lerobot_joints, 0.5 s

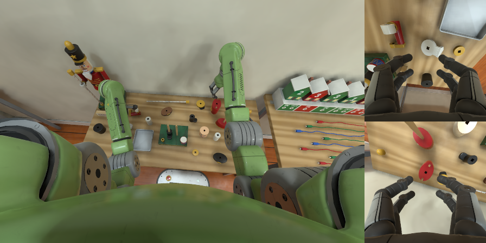R joints -6 2 71 38 45 -136 -52, 569 -168 198, 6 -9 -99, -30 95 -11, 48, tips 19 -32 147, 18 32 147, -18 32 147, -18 -32 147. L joints 20 -21 55 75 39 -136 38, 413 372 108, -4 20 -98, -98 -18 0, 53, tips 19 35 147, 18 -34 146, -18 -34 147, -18 34 147. Torso joints 697. Base. Camera 94 6 802, 43 3 -90, 8 -100 0
{"right_j1.pos": -6.4, "right_j2.pos": 1.7, "right_j3.pos": 70.5, "right_j4.pos": 37.8, "right_j5.pos": 45.3, "right_j6.pos": -136.2, "right_j7.pos": -52.0, "right_grip.pos": 38, "right_thumb_x.pos": 18.6, "right_thumb_y.pos": -32.0, "right_thumb_z.pos": 146.8, "right_index_x.pos": 18.4, "right_index_y.pos": 32.3, "right_index_z.pos": 146.7, "right_middle_x.pos": -18.4, "right_middle_y.pos": 31.8, "right_middle_z.pos": 146.8, "right_ring_x.pos": -18.4, "right_ring_y.pos": -31.9, "right_ring_z.pos": 146.8, "left_j1.pos": 19.8, "left_j2.pos": -21.5, "left_j3.pos": 55.4, "left_j4.pos": 75.4, "left_j5.pos": 39.1, "left_j6.pos": -136.4, "left_j7.pos": 37.9, "left_grip.pos": 42, "left_thumb_x.pos": 18.6, "left_thumb_y.pos": 34.6, "left_thumb_z.pos": 146.6, "left_index_x.pos": 18.4, "left_index_y.pos": -34.2, "left_index_z.pos": 146.4, "left_middle_x.pos": -18.4, "left_middle_y.pos": -34.2, "left_middle_z.pos": 146.5, "left_ring_x.pos": -18.4, "left_ring_y.pos": 34.4, "left_ring_z.pos": 146.7, "t1.pos": 697.1, "forward.pos": 0.0, "left.pos": 0.0, "turn_left.pos": 0.0}

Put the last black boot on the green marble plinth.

{"right_j1.pos": -21.2, "right_j2.pos": 22.8, "right_j3.pos": 51.7, "right_j4.pos": 17.9, "right_j5.pos": 45.9, "right_j6.pos": -135.6, "right_j7.pos": -48.2, "right_grip.pos": 39, "right_thumb_x.pos": 18.6, "right_thumb_y.pos": -32.8, "right_thumb_z.pos": 146.8, "right_index_x.pos": 18.4, "right_index_y.pos": 32.2, "right_index_z.pos": 146.8, "right_middle_x.pos": -18.4, "right_middle_y.pos": 32.2, "right_middle_z.pos": 146.9, "right_ring_x.pos": -18.4, "right_ring_y.pos": -32.2, "right_ring_z.pos": 146.9, "left_j1.pos": 19.9, "left_j2.pos": -21.5, "left_j3.pos": 55.4, "left_j4.pos": 75.4, "left_j5.pos": 39.2, "left_j6.pos": -136.4, "left_j7.pos": 37.8, "left_grip.pos": 42, "left_thumb_x.pos": 18.6, "left_thumb_y.pos": 34.3, "left_thumb_z.pos": 146.8, "left_index_x.pos": 18.4, "left_index_y.pos": -34.1, "left_index_z.pos": 146.5, "left_middle_x.pos": -18.4, "left_middle_y.pos": -34.3, "left_middle_z.pos": 146.4, "left_ring_x.pos": -18.4, "left_ring_y.pos": 34.7, "left_ring_z.pos": 146.7, "t1.pos": 697.1, "forward.pos": 0.0, "left.pos": 0.0, "turn_left.pos": 0.0}
